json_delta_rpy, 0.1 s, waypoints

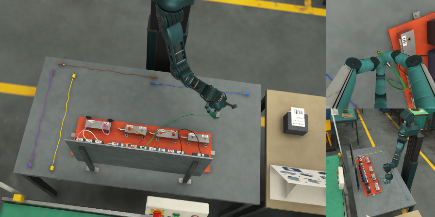R 375 303 143, 23 4 -97, 66 -74 12, 1, tips 0 0 148, 12 7 151, -11 7 151. Base. Camera 1131 0 1927, -39 1 -92, -11 99 6

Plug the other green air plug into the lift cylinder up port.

{"arm": {"position": {"x": 71.8, "y": -12.2, "z": 10.0}, "rotation": {"roll": -17.8, "pitch": -16.2, "yaw": 2.1}, "grip": 0.12, "thumb": {"thumb_x": 0.0, "thumb_y": 14.7, "thumb_z": -10.5}, "index": {"index_x": -26.5, "index_y": -15.7, "index_z": -20.8}, "middle": {"middle_x": 26.6, "middle_y": -15.7, "middle_z": -20.8}}, "base": {"forward": 0.7, "left": 0.0, "turn_left": 0.0}}
